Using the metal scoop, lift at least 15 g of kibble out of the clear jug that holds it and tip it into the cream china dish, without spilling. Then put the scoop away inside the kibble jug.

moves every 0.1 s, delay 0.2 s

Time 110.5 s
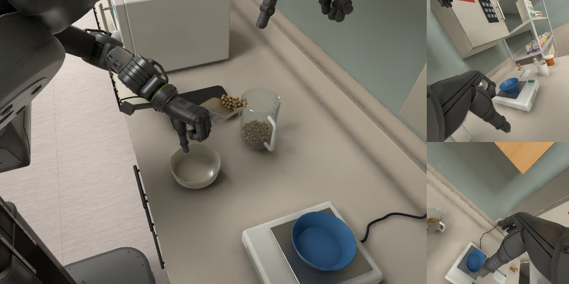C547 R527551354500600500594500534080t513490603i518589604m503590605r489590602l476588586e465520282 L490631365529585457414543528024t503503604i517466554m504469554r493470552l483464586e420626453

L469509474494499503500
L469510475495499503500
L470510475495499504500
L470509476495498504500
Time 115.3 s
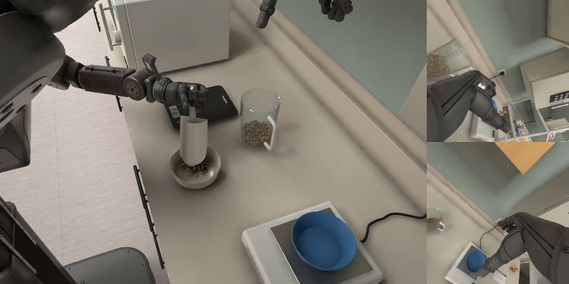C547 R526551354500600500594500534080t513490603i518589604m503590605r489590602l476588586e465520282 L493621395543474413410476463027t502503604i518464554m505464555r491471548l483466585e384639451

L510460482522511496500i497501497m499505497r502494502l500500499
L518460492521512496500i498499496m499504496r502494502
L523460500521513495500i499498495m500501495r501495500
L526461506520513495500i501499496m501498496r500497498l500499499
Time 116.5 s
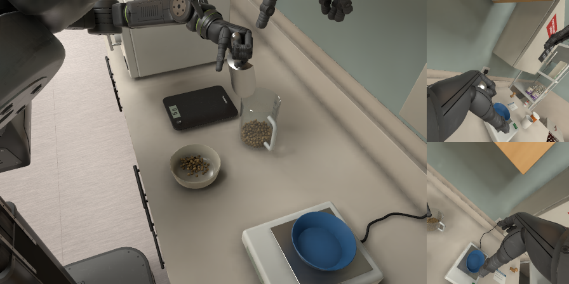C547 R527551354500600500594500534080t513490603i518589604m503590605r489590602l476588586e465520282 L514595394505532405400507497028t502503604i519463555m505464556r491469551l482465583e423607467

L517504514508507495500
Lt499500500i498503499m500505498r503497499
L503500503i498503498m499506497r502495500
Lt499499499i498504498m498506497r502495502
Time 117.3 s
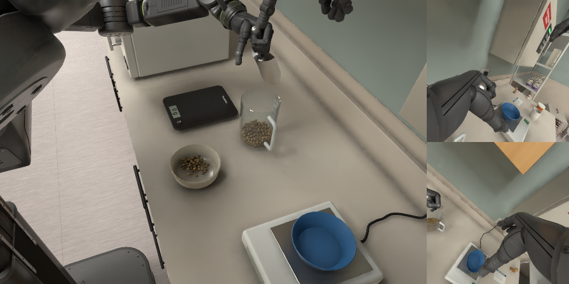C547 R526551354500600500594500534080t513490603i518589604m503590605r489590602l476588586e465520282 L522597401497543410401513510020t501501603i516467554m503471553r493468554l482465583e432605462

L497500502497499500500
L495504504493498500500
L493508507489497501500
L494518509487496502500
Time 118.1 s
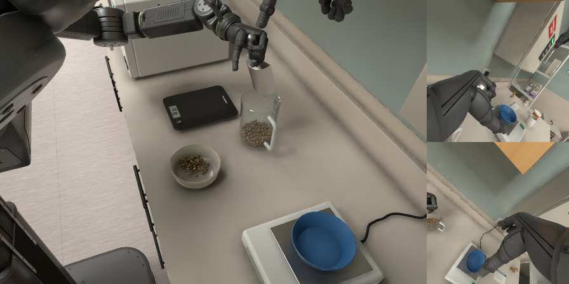C547 R526551354500600500594500534080t513490603i518589604m503590605r489590602l476588586e465520282 L521603404500528404401512504024t499503602i517466554m504468554r493467553l482465583e427612461

L502553502501500498500
L500549501502500497500e499516485
L499543500503500497500
L498536499503500497500
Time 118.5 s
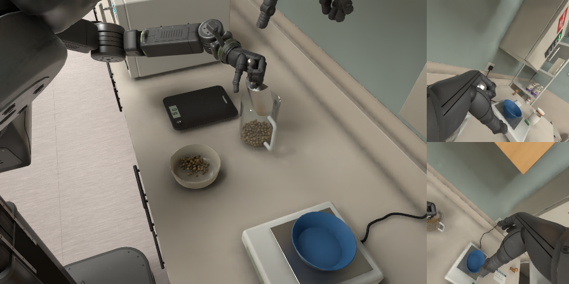C547 R527551354500600500594500534080t513490603i518589604m503590605r489590602l476588586e465520282 L523620405500526403401512503023t499503602i517466554m504468554r493467553l482465583e425620455

L498528499503500497500
L497523499503500497500
L497519499
L497516499502499498500
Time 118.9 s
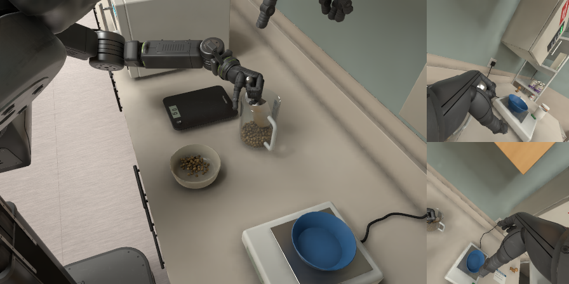C547 R527551354500600500594500534080t513490603i518589604m503590605r489590602l476588586e465520282 L522632405501528404401515503023t499503602i517466554m504468554r493467553l482465583e425624451

L497512499502499498500
L498507500
L499503500501500499500
L499501500
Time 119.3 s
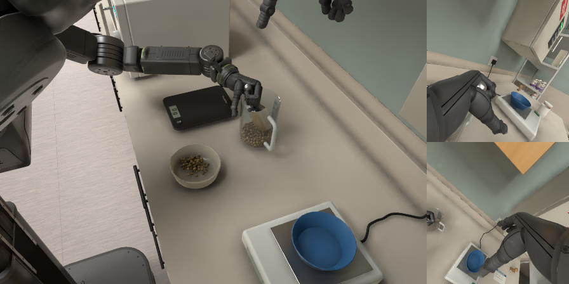C547 R527551354500600500594500534080t513490603i518589604m503590605r489590602l476588586e465520282 L522637405503530405402518503024t499503602i517466554m504468554r493467553l482465583e424626449

hold
hold
hold
hold
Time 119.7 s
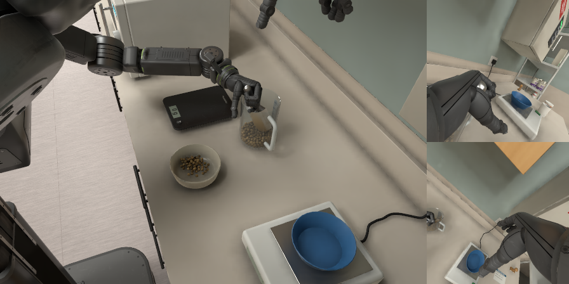C547 R527551354500600500594500534080t513490603i518589604m503590605r489590602l476588586e465520282 L522638405503531405402518503023t499503602i517466554m504468554r493467553l482465583e424626449

hold
hold
hold
hold
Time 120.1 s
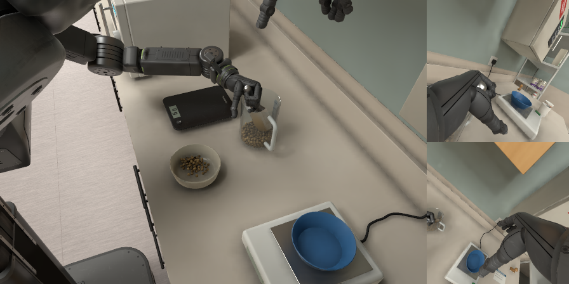C547 R527551354500600500594500534080t513490603i518589604m503590605r489590602l476588586e465520282 L522638405503531405402518503024t499503602i517466554m504468554r493467553l482465583e424626449

hold
hold
hold
hold
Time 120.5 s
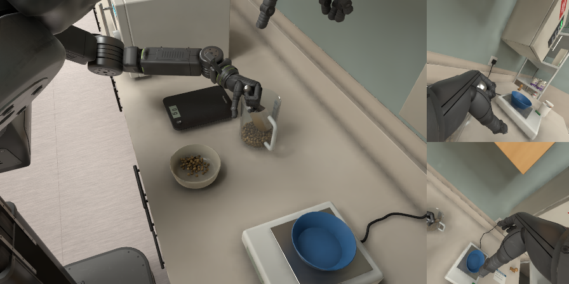C547 R527551354500600500594500534080t513490603i518589604m503590605r489590602l476588586e465520282 L522638405503531405402518503023t499503602i517466554m504468554r493467553l482465583e424626449

hold
Lt499499501i500500501m500500501r499501498l500499501
Lt499500500i500502503m500500507r500500507l497490505
Li501502504m501499508
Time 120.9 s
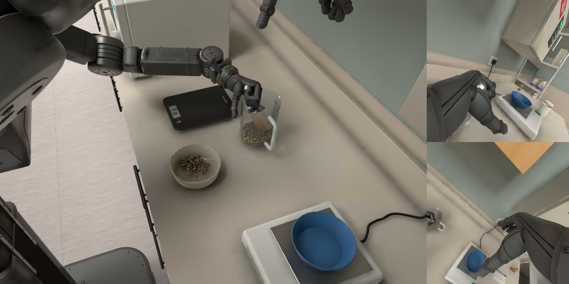C547 R527551354500600500594500534080t513490603i518589604m503590605r489590602l476588586e465520282 L522638405503531405402518503024t499503602i517466554m504468554r493468553l482465583e424626449

Li501499507m500499508r499499507l498490505
Lt498503498i501499507m500498508r498498508l499489503
Lt498501499i501498507m500497508r498498508l500488503
Lt500499500i501497507m500497508r499497508l500488502
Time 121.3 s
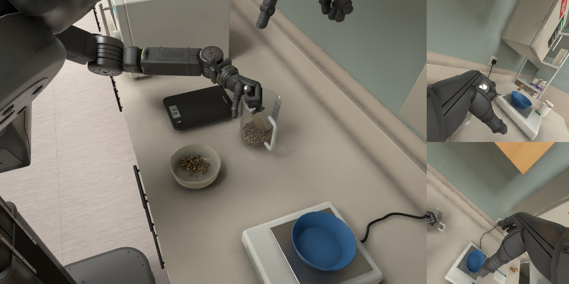C547 R527551354500600500594500534080t513490603i518589604m503590605r489590602l476588586e465520282 L522638405503531405402518503023t498503602i518467560m504468562r492468560l479455589e424626449

Lt501498501i500497507m500496508r500496508l501490501
Li500496507m500496508r500495508l501492501
Li500496507m500495508r499495508l500494501
Li500495507m500494508r499494507l500496501
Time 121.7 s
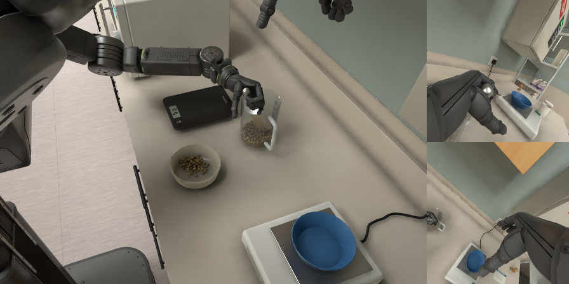C547 R527551354500600500594500534080t513490603i518589604m503590605r489590602l476588586e465520282 L522638405503531405402518503026t497503602i518464569m504464573r491464570l479441591e424627449

Li500494507m500493508r500493507l500496500
Li500494507m500493507r500493507l500495500
Li500493507m500492507r500492506l500495500
Li500493506m500491506r500492506
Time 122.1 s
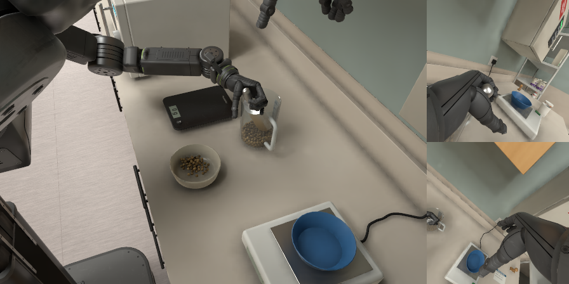C547 R527551354500600500594500534080t513490603i518589604m503590605r489590602l476588586e465520282 L522638405503531405402518503033t497502603i518458577m504456583r490457580l479435592e424626449

Li500494505m500491506r500491506l499496500
Li500496504m500490505r500491505l499496499
Li500498504m500490505r499492504l499495499
L498498501499500500500i500498503m500491504r499494504l499495499
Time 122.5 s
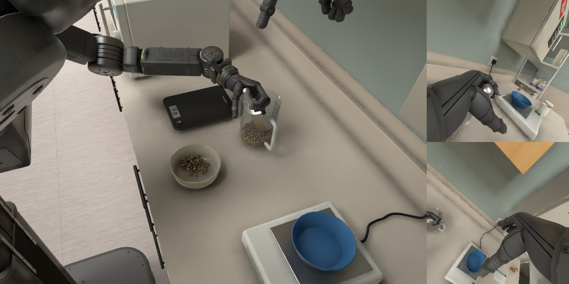C547 R527551354500600500594500534080t513490603i518589604m503590605r489590602l476588586e465520282 L522638405503531405402518503042t497502602i518451585m504446591r490447588l478429592e424626449

L497495502i499498503m500494503r500496503l500498500
L496490506i499498503m500496503r500497503l499497499
L495483510i500498503m500497503r500497503
L495475512i500498503m500497503r500497503
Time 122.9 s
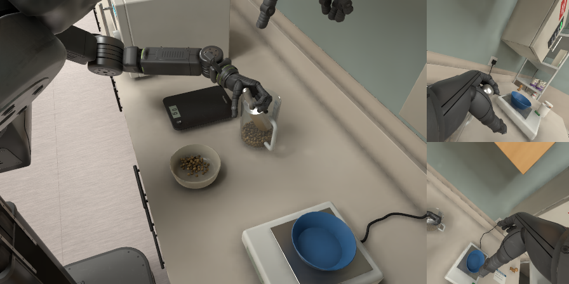C547 R527551354500600500594500534080t513490603i518589604m503590605r489590602l476588586e465520282 L522637405503530405402518503048t497503602i518448589m504436595r490440592l477424591e424627449

L496467512i500498503m500497503r500497503
L494459510i500498503m500497503r500497503
L490453507i500498503m500497503r500496502
L482450504i500498503m500497503r500496502e490483525
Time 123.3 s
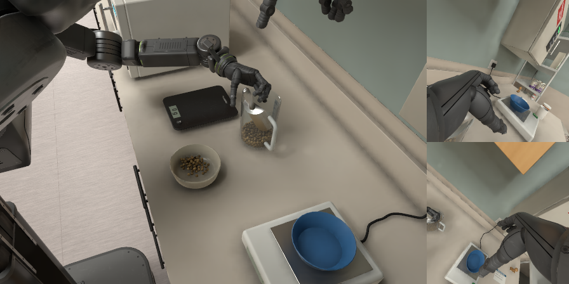C547 R527551354500600500594500534080t513490603i518589604m503590605r489590602l476588586e465520282 L521629409503530405402518503051t497503602i518445593m504432599r490436596l477424591e423625453

L473451502i500497503m500496502r500496502e483484528
L469458501i500497503m500496502r500497502e481486526
L472469501499501500500i500497502m499496502r500497502e483490520
L480479501i500497502m499496502r500497502
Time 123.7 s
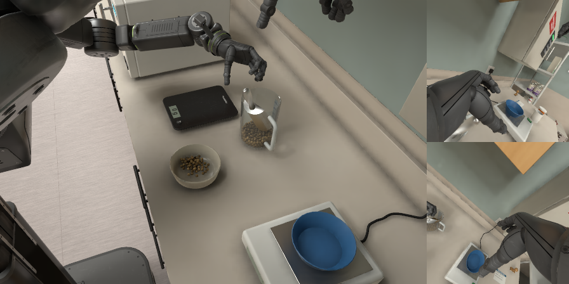C547 R527551354500600500594500534080t513490603i518589604m503590605r489590602l476588586e465520282 L515614411503530405402518503055t497503602i518442597m504428603r490431599l477423591e419620461

L489489500i500497502r500496502
Li500497502m500499501r500496502
L498498499i500497502r500496501
Li500497502
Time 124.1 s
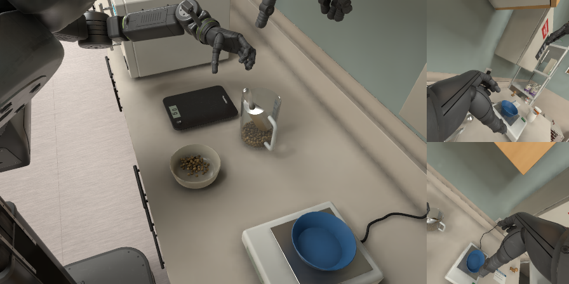C547 R526551354500600500594500534080t513490603i518589604m503590605r489590602l476588586e465520282 L509607411502530405402518503059t497503602i518439600m503424605r490426601l477423591e414617466

Li500497502
Li500497502
Li500496502
Li500496501
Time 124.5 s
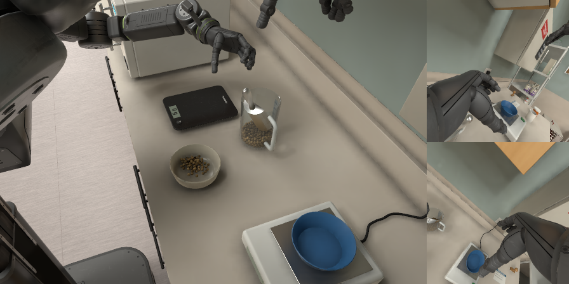C547 R527551354500600500594500534080t513490603i518589604m503590605r489590602l476588586e465520282 L509607411502530404402518503061t497503602i518435602m503424605r490423602l477423591e414617467

Li500496501
Li500496501
Li500496501
Li500496501
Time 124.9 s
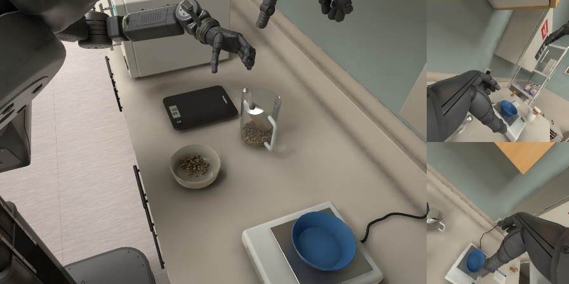C547 R527551354500600500594500534080t513490603i518589604m503590605r489590602l476588586e465520282 L509607411502530404402518503063t497503602i518430604m503424605r490423602l477423591e414617467

Li500496501
hold
hold
hold
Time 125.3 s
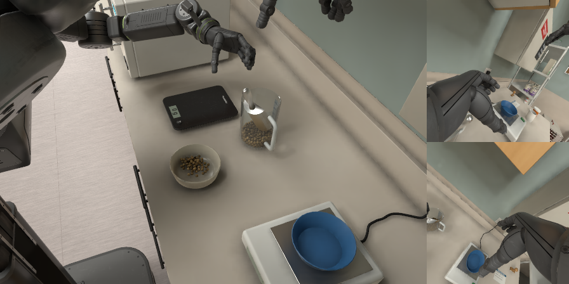C547 R527551354500600500594500534080t513490603i518589604m503590605r489590602l476588586e465520282 L509607411502530404402518503066t497503602i518424605m503424605r490423602l477423591e414617467

hold
hold
hold
hold
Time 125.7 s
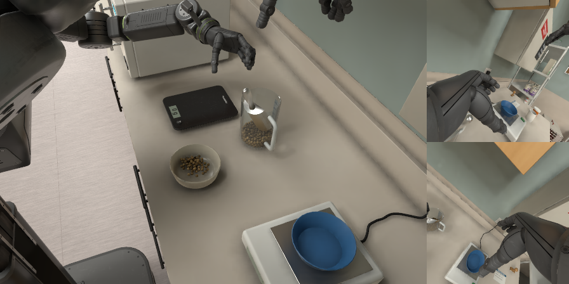C547 R527551354500600500594500534080t513490603i518589604m503590605r489590602l476588586e465520282 L509607411502530404402518503066t497503602i518424606m503424605r490423602l477423591e414617467

done
